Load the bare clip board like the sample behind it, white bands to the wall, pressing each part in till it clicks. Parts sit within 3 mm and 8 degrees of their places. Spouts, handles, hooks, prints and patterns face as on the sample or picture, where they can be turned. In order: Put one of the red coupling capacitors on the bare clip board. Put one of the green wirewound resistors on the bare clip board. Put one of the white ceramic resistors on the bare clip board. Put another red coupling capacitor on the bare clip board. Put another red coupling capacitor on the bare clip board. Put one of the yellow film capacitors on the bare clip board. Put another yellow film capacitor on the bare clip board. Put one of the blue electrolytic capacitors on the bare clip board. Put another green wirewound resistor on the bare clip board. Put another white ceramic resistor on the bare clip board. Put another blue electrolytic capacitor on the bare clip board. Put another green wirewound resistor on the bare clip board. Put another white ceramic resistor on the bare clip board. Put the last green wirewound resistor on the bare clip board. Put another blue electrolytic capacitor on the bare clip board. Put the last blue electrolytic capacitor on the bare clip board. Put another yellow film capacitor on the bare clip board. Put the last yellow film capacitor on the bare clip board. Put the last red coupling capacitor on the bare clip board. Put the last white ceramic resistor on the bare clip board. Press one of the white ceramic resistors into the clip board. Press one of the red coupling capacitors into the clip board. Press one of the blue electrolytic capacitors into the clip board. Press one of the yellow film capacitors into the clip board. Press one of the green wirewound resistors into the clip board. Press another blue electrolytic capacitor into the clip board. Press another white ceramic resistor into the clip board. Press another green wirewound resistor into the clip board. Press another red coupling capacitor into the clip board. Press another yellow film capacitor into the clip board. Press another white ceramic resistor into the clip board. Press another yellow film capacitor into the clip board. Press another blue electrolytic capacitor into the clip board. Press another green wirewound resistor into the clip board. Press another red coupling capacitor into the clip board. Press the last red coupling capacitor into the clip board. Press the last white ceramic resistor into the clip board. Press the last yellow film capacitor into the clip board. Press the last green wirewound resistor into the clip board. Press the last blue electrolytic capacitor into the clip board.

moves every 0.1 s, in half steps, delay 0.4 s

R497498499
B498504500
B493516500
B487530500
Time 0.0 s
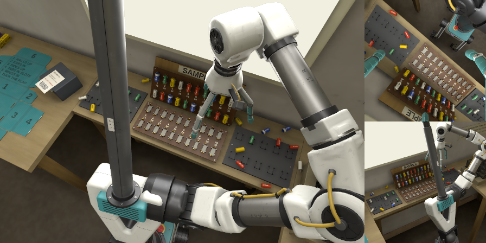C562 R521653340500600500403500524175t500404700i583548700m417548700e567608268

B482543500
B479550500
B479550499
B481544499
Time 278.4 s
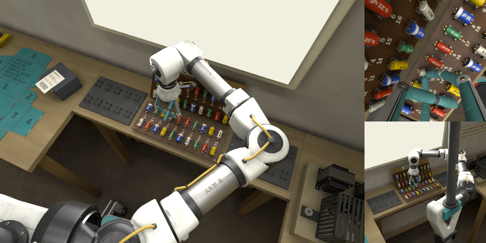C562 R484710372499600500461500408032t500553654i507503701m495502700e545639307

R453496517i504499497m503497497
R464504512i499499499
R478514505
R492526501
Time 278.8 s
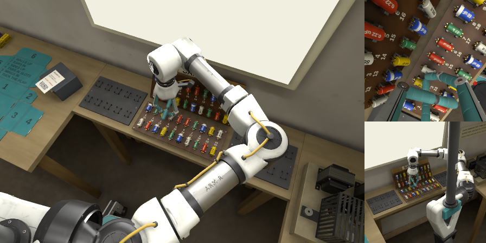C562 R482708373500600500461500408032t500553654i504504700m493505701e544638309

R497532499
R499530498i498500501
R500528500i497501502m500501501
R500516500i495503504m500502503
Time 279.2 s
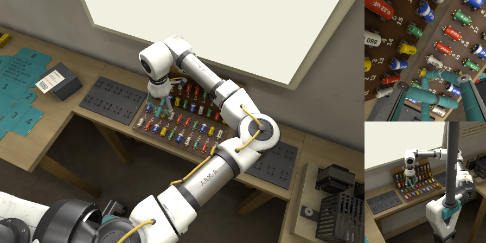C562 R477709376500600500461500408032t500553654i507503699m494503699e541638314

R500504500i492503503m500503504
R498494501i491503503m500504504
R494488501i492504502m501505503
R480490505
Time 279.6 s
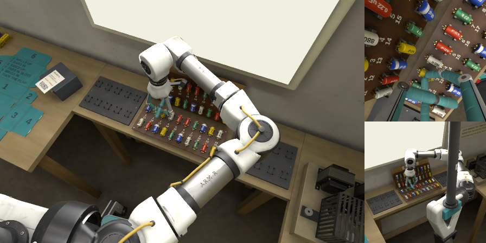C562 R477710375499600500461500408032t500553654i507502698m494502698e541639314

R466494511i505502497m500499496
R453500517i510503498m500496496
R453506517i505499497m502496497
R464512512i498498499
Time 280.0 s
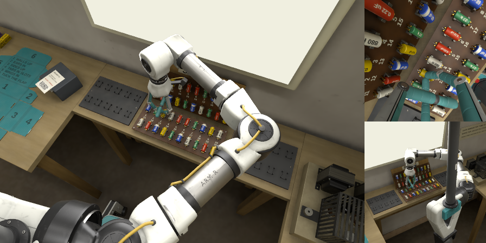C562 R477709376500600500461500408032t500553654i504503702m493505703e540638314

R481518506i495498499
R492526501i497499500
R497532499
R499530498i498500500
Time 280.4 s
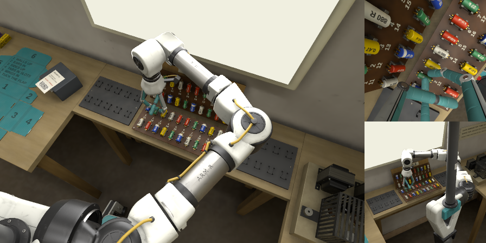C562 R471709378500600500461500408036t500553654i511506700m494504699e537638318

R497520499i494500500m504501500
R499506498i490501500m506502500
R499494498i486501499m508503500
R499484498i483502498m509504500
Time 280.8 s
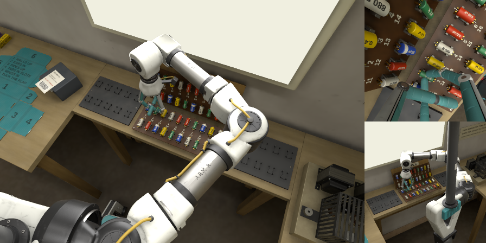C562 R469712379500600500461500408034t500553654i509503700m492502699e535640320

R495476498i482501497m512504499
R479476503
R465476509
R452484515i499498496m499495497e471488528
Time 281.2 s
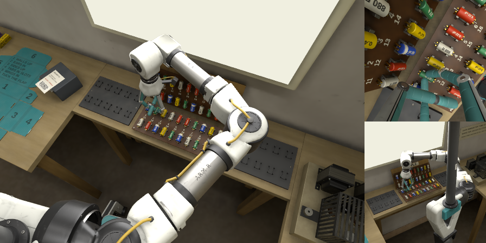C562 R469711379500600500461500408035t500553654i508504701m492503701e535640320

R452494519i502497497m499495498
R464504514
R478514505
R491526500
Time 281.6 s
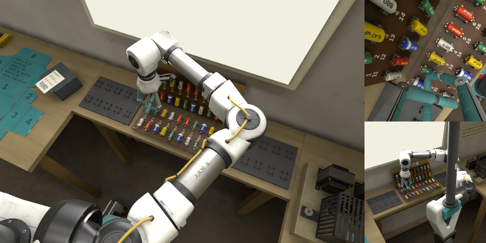C562 R466708380500600500461500408033t500553654i503505702m495508702e534639321

R497532499
R499530498i499501501
Ri498503502
R501518502i496505503m500502502
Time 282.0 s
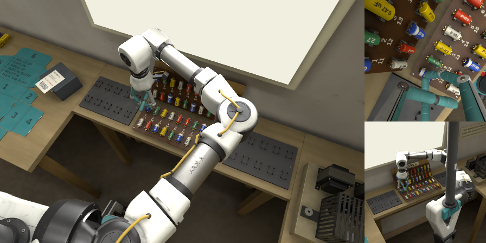C562 R461709382500600500461500408032t500553654i506503699m494503700e529638325

R501506502i494506504m500503503
R500494500i492507503m500504503
R497488499i493507503m501503503
R497488497
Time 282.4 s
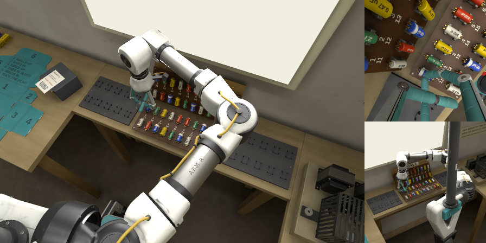C562 R461710382499600500461500408031t500553654i507501698m494502698e529639325

Ri502499497m502497497
Ri511498498m502496496
Ri504496497
Ri499499499
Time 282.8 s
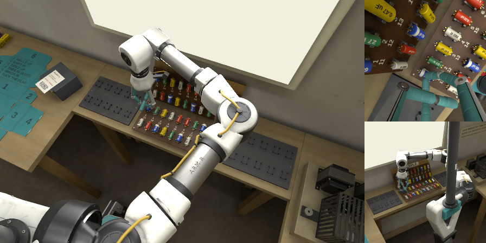C562 R461708383500600500461500408033t500553654i504505702m493506703e529638325

hold
R497496499
R497492499i499500500
R497486499
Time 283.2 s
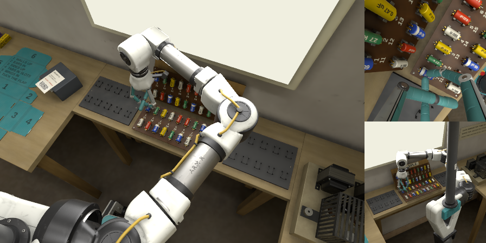C562 R461708382500600500461500408034t500553654i510504700m495503699e529638325

R497480499
R498474496
R508462488i499500500
R522448475
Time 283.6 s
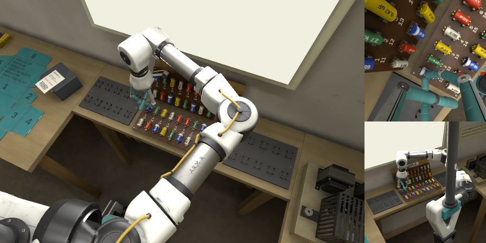C562 R461707382500600500461500408032t500553654i507503699m494503699e529637325

R546436451
R569432425
R590434403
R604440390
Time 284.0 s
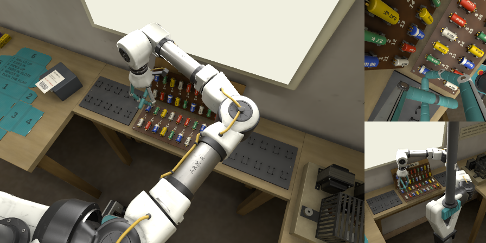C562 R461704382500600500461500408032t500553654i506503699m494503699e530636325

R608452384
R605462387
R588478404e561498383
R568492426e543500406
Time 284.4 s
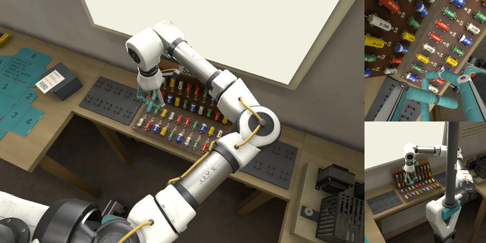C562 R471694372499600501461500408032t500553654i506503699m494503699e539632315

R541500453
hold
hold
hold
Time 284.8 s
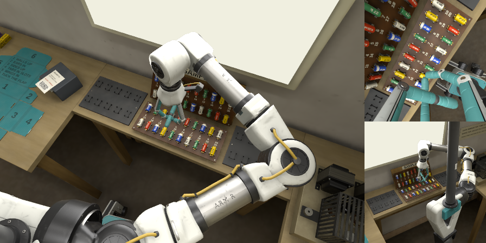C562 R490687353499600501461501408032t500553654i506503699m494503699e553631295

hold
Rt500491511i512508500m489507500
Rt500483518i513508501m487508501
Rt500483517i523513505m478513505
Rt500481516i523513504m477513504
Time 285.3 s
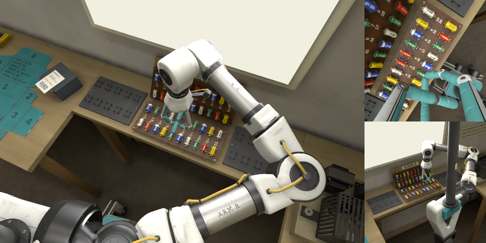C562 R494688349499600500461500408032t500553654i506503699m494503699e556631287

Rt500480515i523513503m477513503
Rt500479514i523514501m477514501
Rt500477512i524514499m477514499
Rt500476511i524514497m476514497
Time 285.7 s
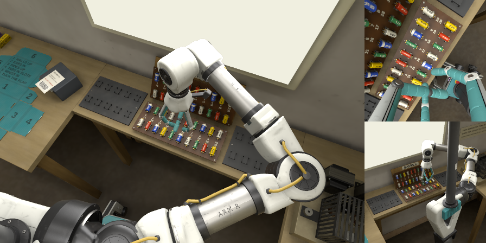C562 R494688349500600500461500408045t500537672i521512702m479512701e556631288

Rt500476509i521512496m480512496
Rt500475508i515508498m485508498
Rt500474506i511506498m490505499
Rt500474504i509505498m492504499
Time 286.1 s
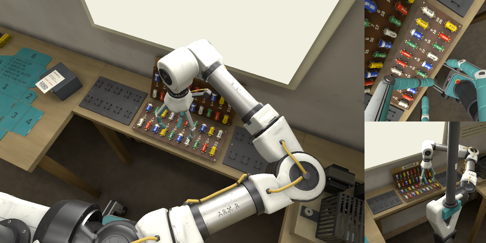C562 R494688349500600500461500408075t500509691i553531705m448530704e556631288

Rt500473503i507504499m492505499
Rt500473501
Rt500473499i501501500
Rt500473497
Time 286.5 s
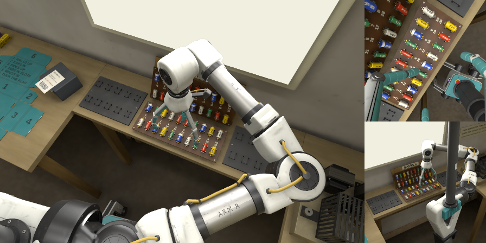C562 R494688349500600500461500408121t500475703i577544701m425543701e556631288

Rt500475496
Rt500481497
Rt500486497
Rt500491498
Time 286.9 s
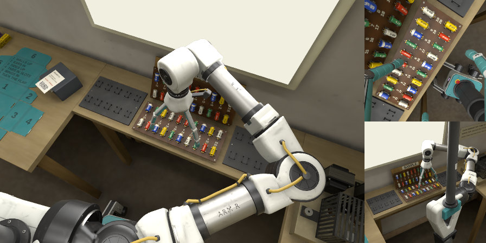C562 R494688349500600500461500408154t500442705i584548700m417548700e556631288

hold
hold
Rt500499500
hold
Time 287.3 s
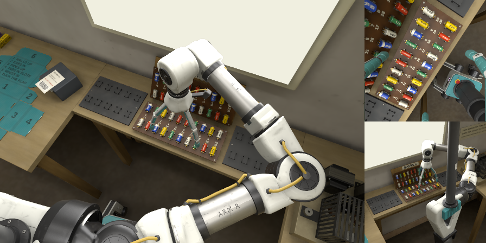C562 R494688349500600500461500408175t500409701i583548700m417548700e556631288

hold
hold
hold
hold
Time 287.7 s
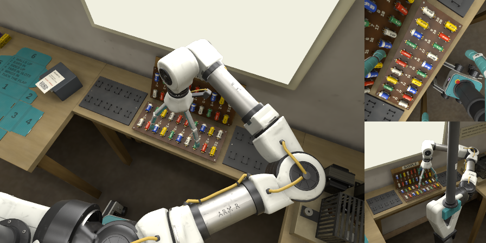C562 R494688349500600500461500408175t500404700i583548700m417548700e556631288

hold
hold
hold
hold
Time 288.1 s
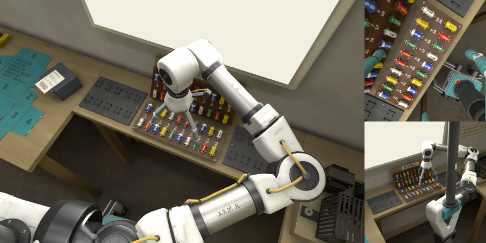C562 R494688349500600500461500408175t500404700i583548700m417548700e556631288

done
